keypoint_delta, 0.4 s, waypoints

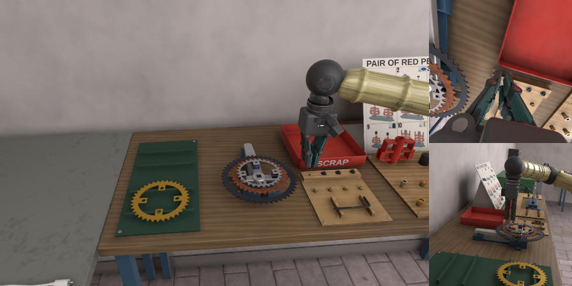R 258 489 671, 0 100 0, 100 0 7, 8. Camera 558, -1 55 84, 100 2 0

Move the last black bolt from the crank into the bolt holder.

R500512500508500500493500499
